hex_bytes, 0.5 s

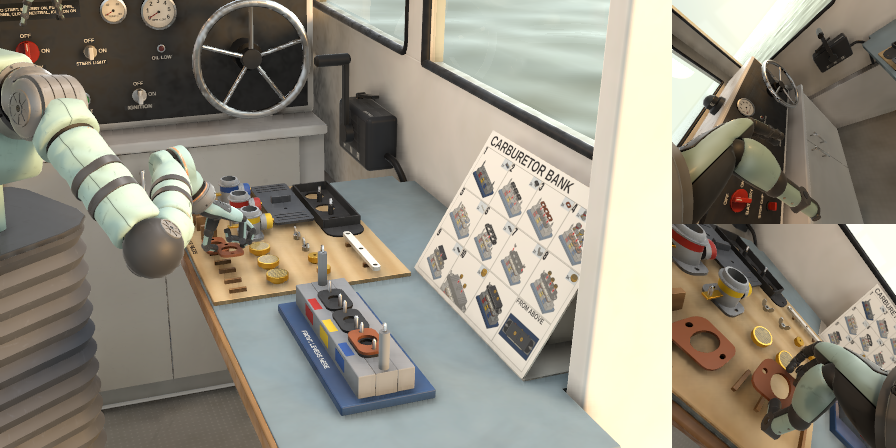R -200 735 1618, 0 100 0, 95 0 31, 26, tips 13 13 91, 13 66 91, 6 37 56. L -670 404 2166, 0 100 0, -63 0 -78, 81, tips 13 10 103, 18 -89 104, 3 -89 105. Base. Camera 786, 0 39 92, 100 0 0

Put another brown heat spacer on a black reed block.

31A9C254C8148607FADC780C8177FE8077F180A80180D7D48068047FD800800800000800800800800800800800800800800800800
